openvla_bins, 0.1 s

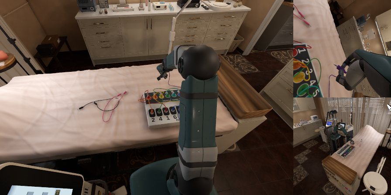R 122 -149 914, 32 48 82, -48 -66 58, 0, tips 18 38 106, 18 58 108, 7 45 62. Base. Head -12 49. Camera 798, 0 -66 -75

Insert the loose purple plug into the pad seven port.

145 134 126 130 133 126 0 128 125 130 128 131 130 128 128 128 128 128 128 128 128
